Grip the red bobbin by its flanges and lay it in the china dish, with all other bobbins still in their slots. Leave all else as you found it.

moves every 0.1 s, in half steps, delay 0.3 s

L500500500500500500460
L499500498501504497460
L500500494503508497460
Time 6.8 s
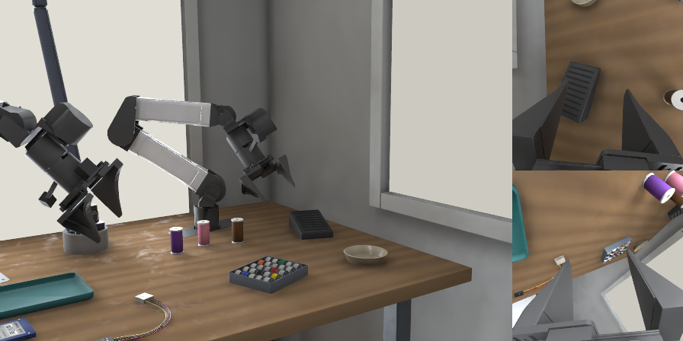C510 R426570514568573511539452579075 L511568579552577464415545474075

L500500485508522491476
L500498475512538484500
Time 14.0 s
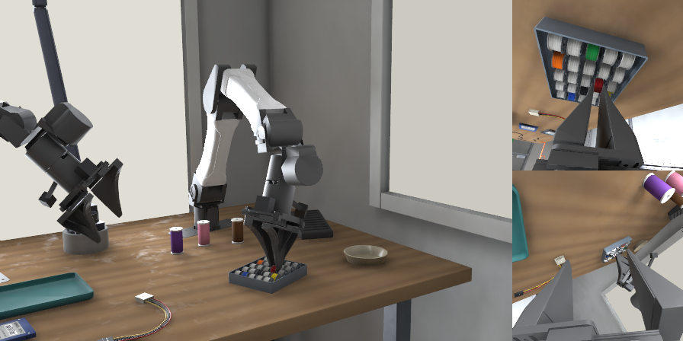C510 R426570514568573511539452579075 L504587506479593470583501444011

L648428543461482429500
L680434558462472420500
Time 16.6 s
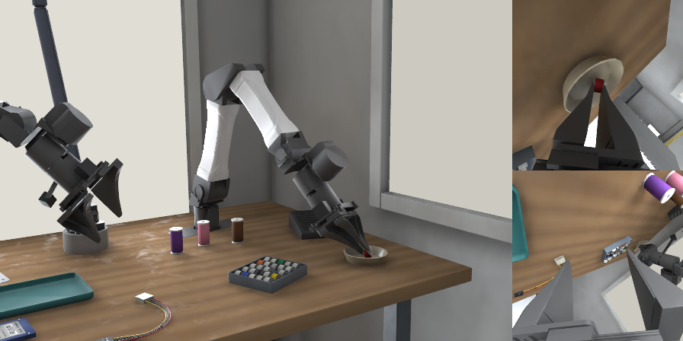C510 R426570514568573511539452579075 L553589532552574458572435476011

hold
hold
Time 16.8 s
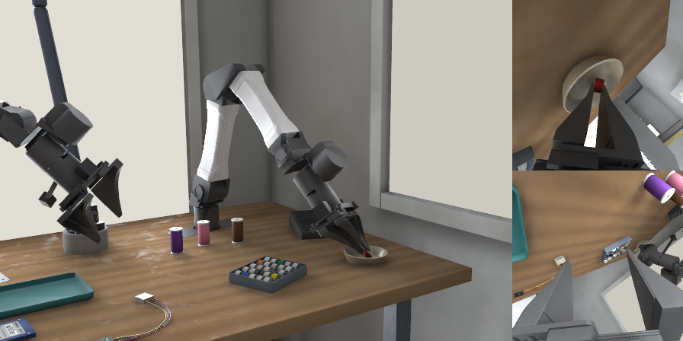C510 R426570514568573511539452579075 L553589532552574458572435476011

L499514503
L488500508503500501500
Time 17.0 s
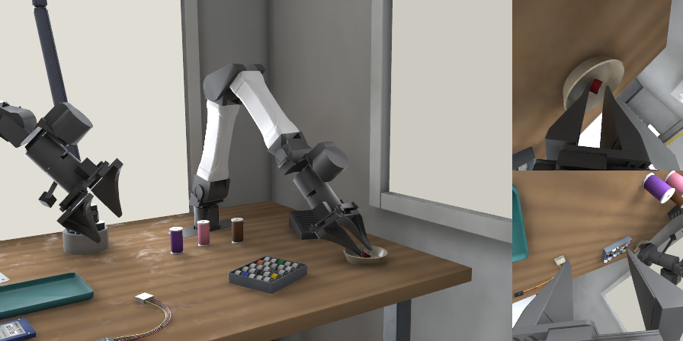C510 R426570514568573511539452579075 L553590532552574458572435475021

L475484514503498501500
L466468524504496501500
L460446534503496501539
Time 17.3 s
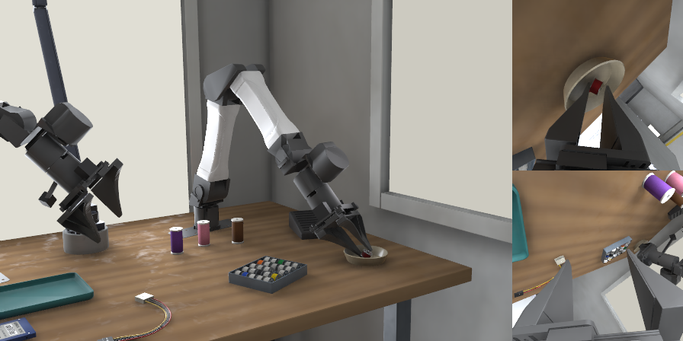C510 R426570514568573511539452579075 L553590532552574458572436475021

L464410530499496498500
L469386527496496495500
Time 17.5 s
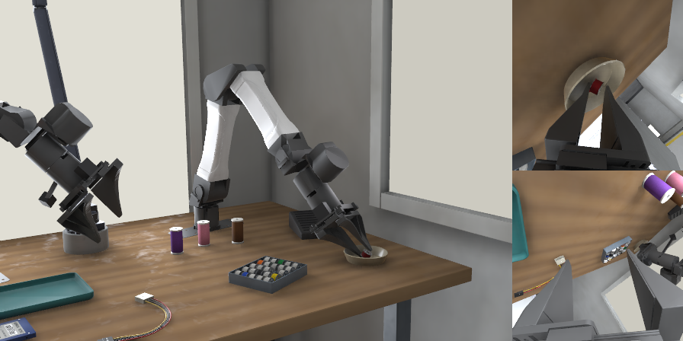C510 R426570514568573511539452579075 L552590532552574458572436475021

L471388526
L472400524
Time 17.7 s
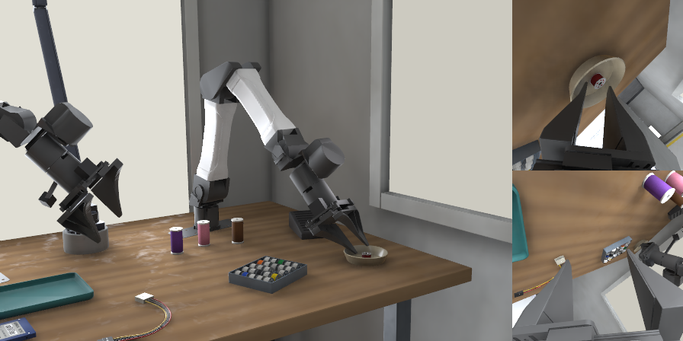C510 R426570514568573511539452579075 L550586533552575458573436475038

L479422519
L482444516
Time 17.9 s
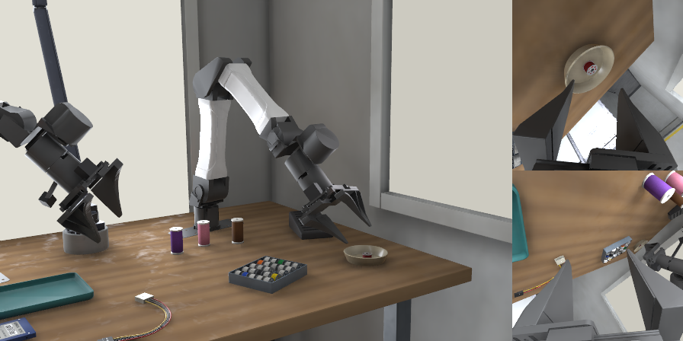C510 R426570514568573511539452579075 L548578535553573457571434477060

L485464513
hold
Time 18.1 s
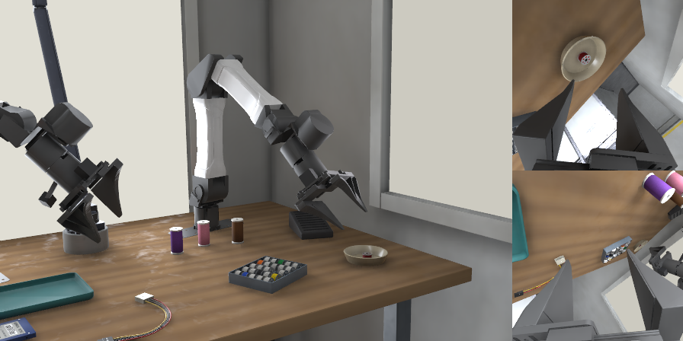C510 R426570514568573511539452579075 L547571536554572456571433477060

hold
L497476503
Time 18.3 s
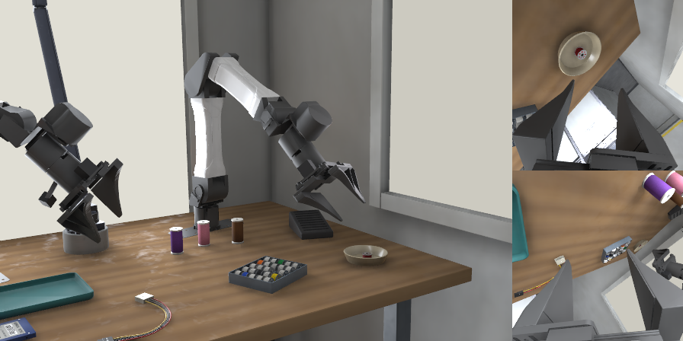C510 R426570514568573511539452579075 L546568537554572456571433477060

hold
hold
